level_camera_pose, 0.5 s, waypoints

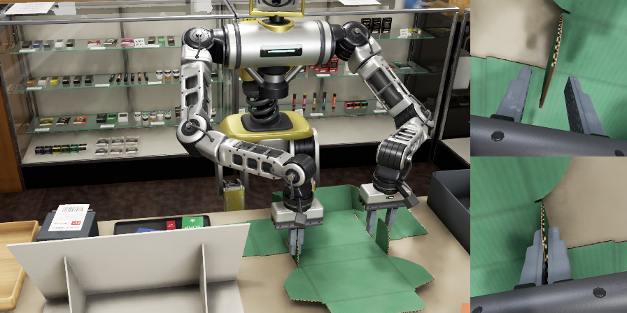R 145 776 992, 1 100 -4, -98 0 -19, 2. L 359 766 1064, -1 100 3, -98 0 -20, 36. Base. Camera 818, 0 47 88, 100 0 0
R536694498501600496402500481002 L590691516499600503402500480036 B500500500

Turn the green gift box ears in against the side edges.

R535692502507592461402499481000 L589693521497599510402499480036
